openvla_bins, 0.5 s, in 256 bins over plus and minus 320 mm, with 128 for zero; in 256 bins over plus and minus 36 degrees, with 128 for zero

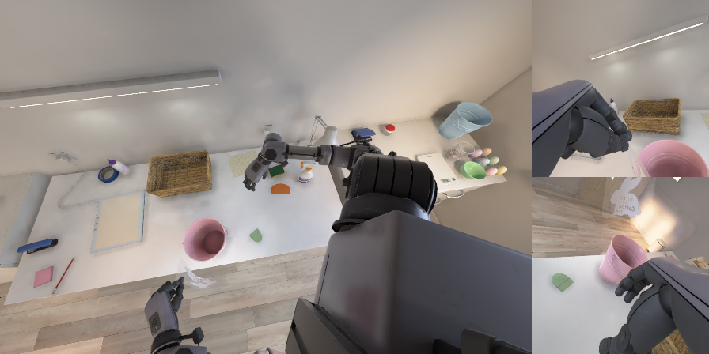R -36 28 840, 0 42 91, -70 65 -30, 60, tips 15 9 125, 24 84 126, 5 84 126, -14 84 122, -35 81 111. L -271 330 558, 0 -12 99, 69 72 9, 0, tips 10 -41 125, 20 -47 124, 5 -44 65, -12 -42 58, -28 -39 53. Base. Camera 1819, 0 -42 -91

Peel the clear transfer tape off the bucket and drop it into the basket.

128 128 128 128 128 128 161 128 128 128 128 128 128 128 128 128 128 128 128 128 128 128 128 128 128 129 127 127 0 128 128 128 128 128 128 128 128 128 128 128 128 128 128 128 128 128 128
